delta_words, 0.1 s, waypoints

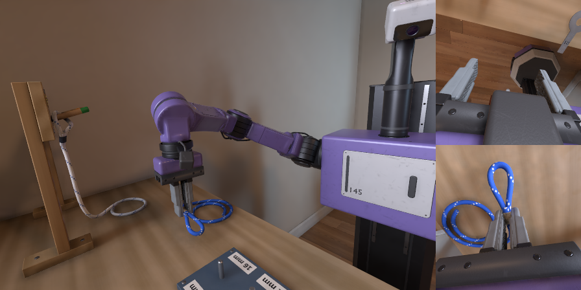R -95 232 430, -1 100 -2, -85 -2 -53, 12. L 426 129 58, 0 100 0, -65 0 76, 94. Base. Camera 284, -2 21 98, 100 8 0

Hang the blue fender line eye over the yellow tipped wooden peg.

R left 20 up 77 away 19 tipnear 12 cw 13 tipleft 3 close 12 L up 1 B500500500
